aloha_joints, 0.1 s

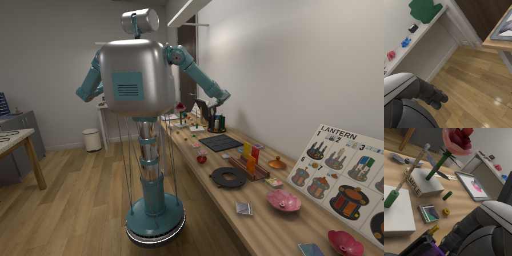R joints 21 40 -9 57 83 -73 -87, 431 -412 119, 2 5 -100, 48 88 6, 2, tips 15 36 125, 21 54 125, 3 52 126. L joints -6 42 4 122 25 -78 33, 396 391 243, 0 0 -100, -96 -27 0, 96, tips 15 12 123, 21 -106 124, 4 -106 125. Torso joints 509. Base. Camera -1063 -521 499, 93 18 -31, 18 -98 -3
[-0.098, 0.737, 0.078, 2.123, 0.444, -1.364, 0.572, 1.00, 0.015, 0.012, 0.123, 0.021, -0.106, 0.124, 0.004, -0.106, 0.125, 0.374, 0.707, -0.164, 0.991, 1.449, -1.274, -1.512, 0.02, 0.015, 0.036, 0.125, 0.021, 0.054, 0.125, 0.003, 0.052, 0.126, 0.509, 0.000, 0.000, 0.000]

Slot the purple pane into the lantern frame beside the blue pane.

[-0.099, 0.737, 0.079, 2.123, 0.445, -1.363, 0.572, 1.00, 0.015, 0.012, 0.123, 0.021, -0.106, 0.124, 0.004, -0.106, 0.125, 0.371, 0.710, -0.163, 1.001, 1.449, -1.276, -1.503, 0.06, 0.015, 0.035, 0.125, 0.021, 0.057, 0.125, 0.003, 0.055, 0.126, 0.509, 0.000, 0.000, 0.000]
